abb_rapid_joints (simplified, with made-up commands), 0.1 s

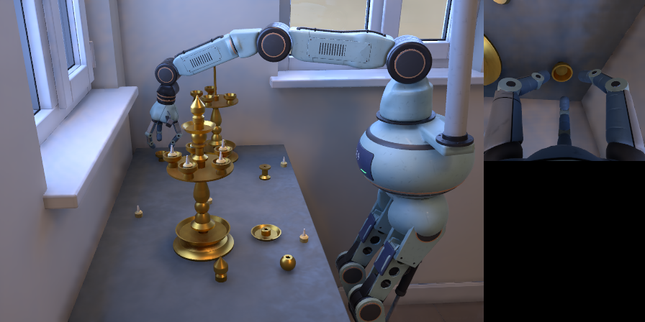R joints 14 73 35 -3 56 2, 717 -202 69, 18 -11 -98, 95 -24 20, 52, tips 0 -34 147, 30 17 147, -29 17 147. Torso joints 308. Base. Camera 525 1345 648, -5 -92 -39, -100 5 -1
MoveAbsJ [14.2,73.1,34.7,-3.0,55.5,2.2], v10, fine, tool0;
g_MoveTo 52.2;
Set_thumb [0.0,-34.2,147.0];
Set_index [29.6,16.7,146.6];
Set_middle [-29.4,17.2,147.0];
Set_torso [307.8];
Set_base [0.0,0.0,0.0];

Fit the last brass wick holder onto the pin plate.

MoveAbsJ [14.1,75.2,32.5,-3.0,55.5,2.3], v100, fine, tool0;
g_MoveTo 52.5;
Set_thumb [0.0,-33.7,147.0];
Set_index [29.4,17.4,147.3];
Set_middle [-29.5,17.3,146.9];
